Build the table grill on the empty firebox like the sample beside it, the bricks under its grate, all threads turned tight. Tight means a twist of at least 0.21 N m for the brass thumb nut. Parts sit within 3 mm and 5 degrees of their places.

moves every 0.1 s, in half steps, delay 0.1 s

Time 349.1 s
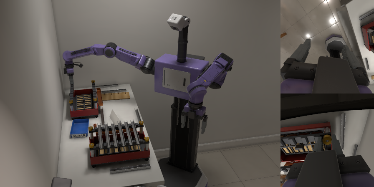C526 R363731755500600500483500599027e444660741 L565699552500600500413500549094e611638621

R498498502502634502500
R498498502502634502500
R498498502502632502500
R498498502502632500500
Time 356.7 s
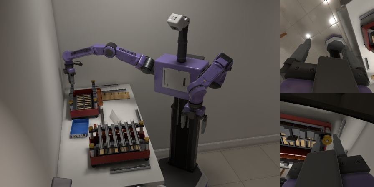C526 R363731755500600500436500577034e444660743 L565699552500600500413500549094e611638621

R500498500500368500500
R500500500500368500500
R500500500498368500500
R500500500500366500500
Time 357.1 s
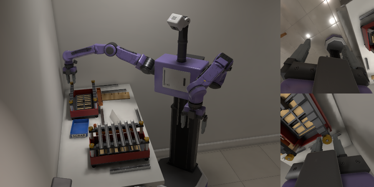C526 R363731755500600500400500503034e445660747 L565699552500600500413500549094e611638621

R500500500500374500500
R502500500500414500500
R502500500500458500500
hold
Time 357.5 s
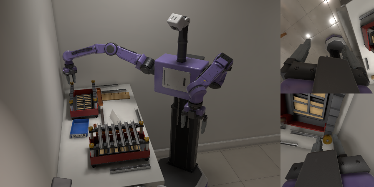C526 R363731755500600500420500439034e445661751 L565699552500600500413500549094e611638621

hold
hold
R500500500500516500466
R500500500500536500500
